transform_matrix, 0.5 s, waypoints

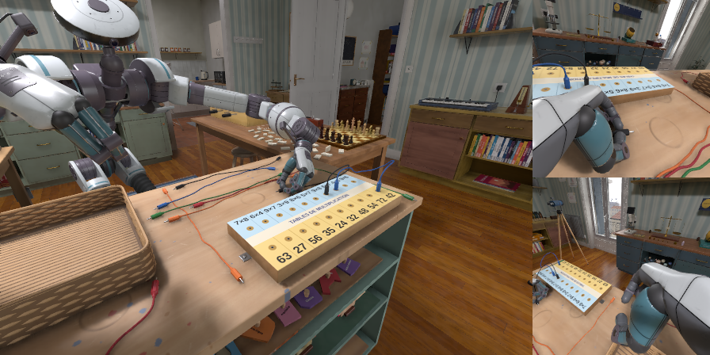R 762 -307 243, 0 48 -88, 100 -1 0, 11, tips 24 36 133, 26 81 135, 8 54 93. L 829 139 0, -31 -57 -76, -89 46 2, 0, tips 25 -44 133, 28 -69 135, 9 -55 79. Camera 1193 -467 372, -53 74 -41, 82 58 -2
right matrix: 0.005 1.000 0.002 0.762 0.876 -0.005 0.483 -0.307 0.483 0.000 -0.876 0.243; gripper: 0.011; thumb: 0.024 0.036 0.133; index: 0.026 0.081 0.135; middle: 0.008 0.054 0.093
left matrix: -0.335 -0.890 -0.311 0.829 -0.686 0.456 -0.567 0.139 0.646 0.023 -0.763 0.000; gripper: 0.000; thumb: 0.025 -0.044 0.133; index: 0.028 -0.069 0.135; middle: 0.009 -0.055 0.079

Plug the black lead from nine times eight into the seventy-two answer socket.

right matrix: 0.005 1.000 0.002 0.763 0.876 -0.005 0.483 -0.307 0.483 0.000 -0.876 0.242; index: 0.026 0.080 0.135
left matrix: -0.344 -0.892 -0.293 0.845 -0.710 0.451 -0.541 0.141 0.615 0.022 -0.788 0.041; thumb: 0.025 -0.050 0.130; index: 0.029 -0.063 0.132; middle: 0.009 -0.056 0.078
